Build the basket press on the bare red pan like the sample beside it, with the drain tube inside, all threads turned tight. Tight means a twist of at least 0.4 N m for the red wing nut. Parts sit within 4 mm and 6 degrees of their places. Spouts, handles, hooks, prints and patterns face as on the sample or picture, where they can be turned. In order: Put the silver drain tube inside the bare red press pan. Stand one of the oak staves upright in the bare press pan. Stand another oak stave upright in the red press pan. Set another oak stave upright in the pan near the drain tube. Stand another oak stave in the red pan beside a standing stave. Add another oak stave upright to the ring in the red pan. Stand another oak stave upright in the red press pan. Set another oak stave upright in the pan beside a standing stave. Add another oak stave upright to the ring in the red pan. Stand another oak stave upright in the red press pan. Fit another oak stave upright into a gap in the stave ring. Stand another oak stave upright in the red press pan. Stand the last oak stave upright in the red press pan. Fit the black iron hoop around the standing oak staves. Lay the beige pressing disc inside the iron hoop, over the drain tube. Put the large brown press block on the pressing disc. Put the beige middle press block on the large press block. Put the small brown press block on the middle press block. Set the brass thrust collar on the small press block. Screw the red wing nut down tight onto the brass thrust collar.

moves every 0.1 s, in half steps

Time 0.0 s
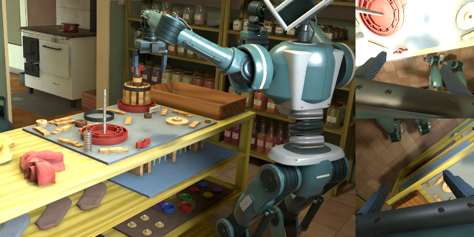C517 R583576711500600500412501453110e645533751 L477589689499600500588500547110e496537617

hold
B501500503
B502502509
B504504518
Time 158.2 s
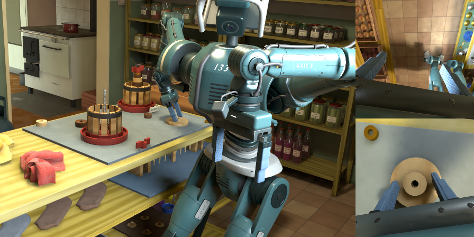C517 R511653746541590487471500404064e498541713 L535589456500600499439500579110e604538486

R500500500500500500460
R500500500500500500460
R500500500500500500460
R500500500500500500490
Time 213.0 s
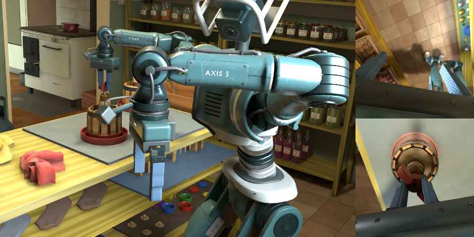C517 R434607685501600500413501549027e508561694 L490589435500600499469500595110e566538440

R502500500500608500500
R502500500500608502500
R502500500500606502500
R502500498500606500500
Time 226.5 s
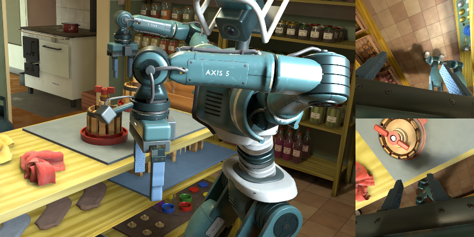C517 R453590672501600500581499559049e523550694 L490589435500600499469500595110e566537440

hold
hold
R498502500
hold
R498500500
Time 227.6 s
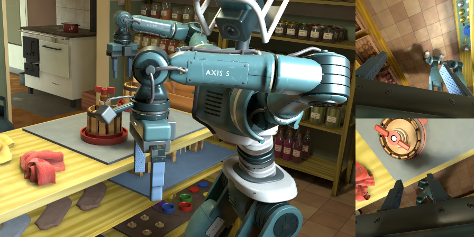C517 R453591672501600500581499559049e522550694 L490589435500600500469500595110e566537440

done
